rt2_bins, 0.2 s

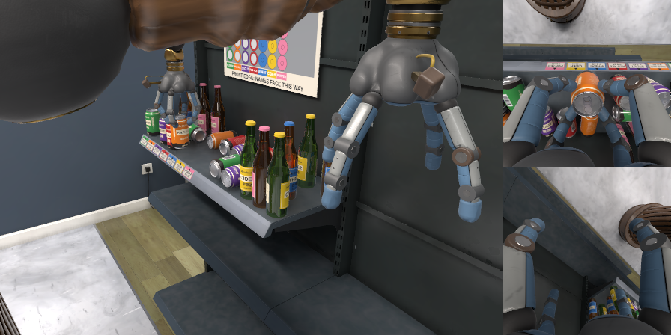R 503 -646 299, 0 0 -100, 0 100 0, 195, tips 0 -110 179, 109 0 179, 0 109 179, -109 0 179. L 617 306 143, 1 0 -100, -72 70 0, 59, tips 0 40 177, 39 0 177, 0 -38 177, -40 0 177. Base. Camera 81 -921 502, 53 76 -38, 82 -57 1

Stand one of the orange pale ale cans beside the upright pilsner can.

0 128 128 128 128 128 128 0 128 128 128 128 128 128 128 128 128 128 128 128 108 152 128 126 128 86 197 128 128 128 128 128 128 128 128 128 128 128 128 128 128 128
